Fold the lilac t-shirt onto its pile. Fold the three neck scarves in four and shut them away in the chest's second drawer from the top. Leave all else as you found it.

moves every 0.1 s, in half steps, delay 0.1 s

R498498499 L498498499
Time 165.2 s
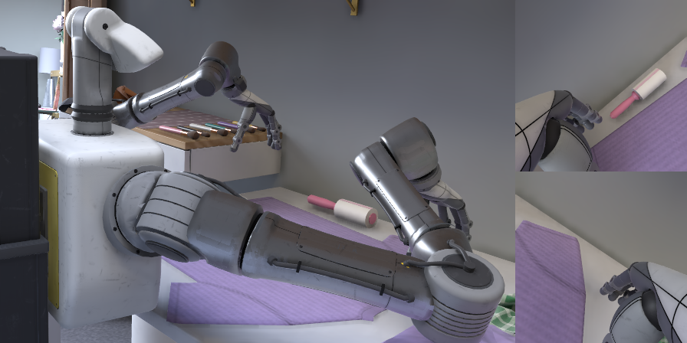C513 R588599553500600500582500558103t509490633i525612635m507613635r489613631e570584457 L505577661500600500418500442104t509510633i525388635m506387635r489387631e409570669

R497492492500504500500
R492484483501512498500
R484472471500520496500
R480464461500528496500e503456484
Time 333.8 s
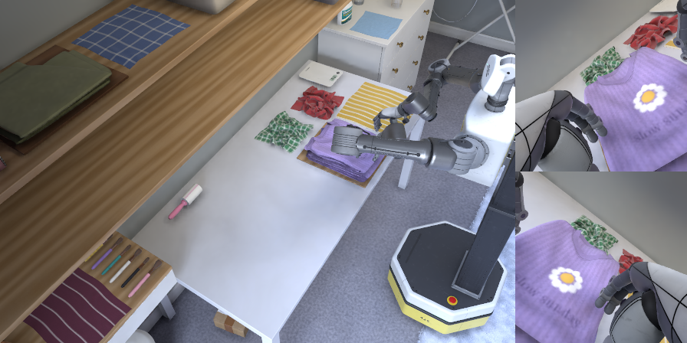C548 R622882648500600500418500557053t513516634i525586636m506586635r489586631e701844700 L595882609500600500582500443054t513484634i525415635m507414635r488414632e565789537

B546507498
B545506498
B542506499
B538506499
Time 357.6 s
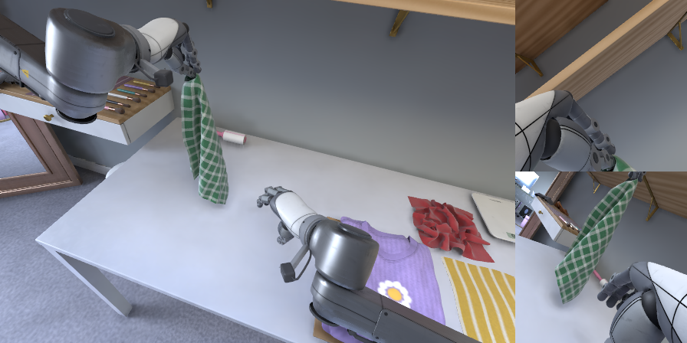C542 R520614330484593534461462584079t511503634i525599635m506599635r488600631e602573226 L471545380521576561476565428000t517458635i526446636m508445636r489448631e365500335

Lt506456476
Lt506456476
Lt506456476
Lt506456476
Lt506456476
Lt506456476
Lt506456476
Lt506456476
Ri500499500m500499500r500499500 Lt506456476
R495506496501504502500t501503500i500496500m500496500r500496500 L501500494t506456476
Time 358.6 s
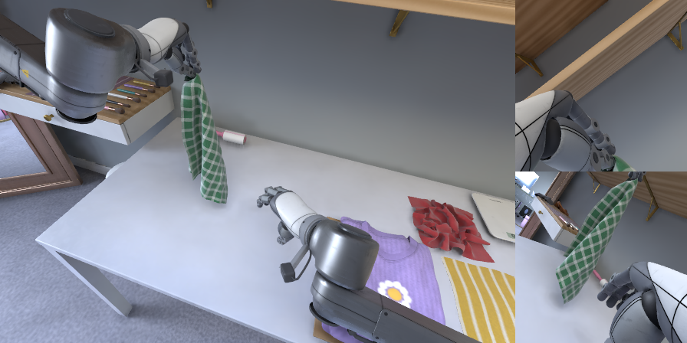C542 R520614330484593534461462584079t511503634i525599635m506599635r488600631e602573226 L471545380521576561476565428000t517458635i526446636m508445636r489448631e365500335

R490508497505508507500t501507500i500492500m500492500r500492500 L505500494t506456476
R485508496506514513500t502509500i500490500m500490500r500490500 L511500492t506456476e534512520
R484508494507520517500t502510500i500490500m500490500r500489500 L516500491t506456476
R482510496509524520500t502509500i500495500m500495500r500495500 L516500491t506456476
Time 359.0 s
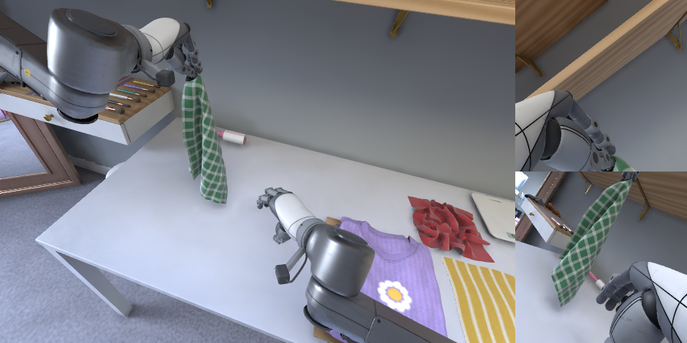C542 R519614331481591538468458585065t512509634i525591635m506591635r489592631e600580224 L472545380521576561476565428000t517458635i526446636m508445636r489448631e367499335

R480510497509524520500t501503500i500495500m500495500r500495500 L516500491t506456476
R478510496509524520500t500503500 L516502491t506456476
R478510496509524520500t500503500i500497500m500498500 L516502491t506456476
R479510498509524520500t500499500i500499500 L516500491t506456476
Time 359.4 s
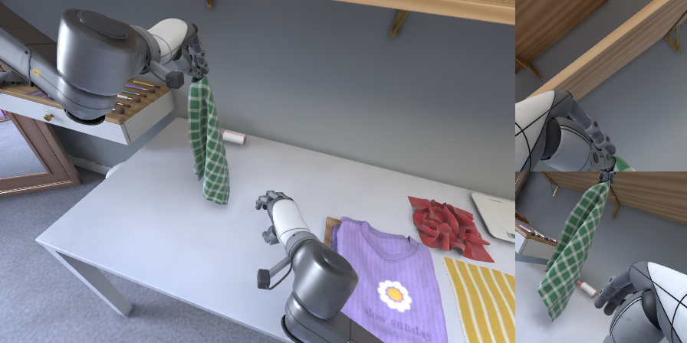C542 R515614331474584547492449586051t513516634i525584635m506584635r489584631e591599219 L475545379521576561476565428000t517458635i526446636m508445636r489448631e371498336

R480512497509524520500t500501500i500501500e442574515 L515500490t506456476
R478510496509522520500i500501500 L515500490t506456476
R478510496509522520500 L516500491t506456476
R478510496509524520500i500499500 L516500491t506456476
